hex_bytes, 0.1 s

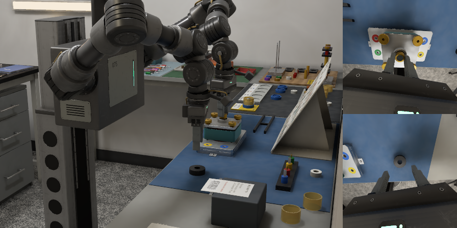R 77 468 1336, 0 100 0, -17 0 -99, 62. L 177 450 1592, 0 100 0, -50 0 -86, 24. Base. Camera 566, 0 28 96, 100 0 0

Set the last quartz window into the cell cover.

800800800800800800708809804816800800800D00800800800
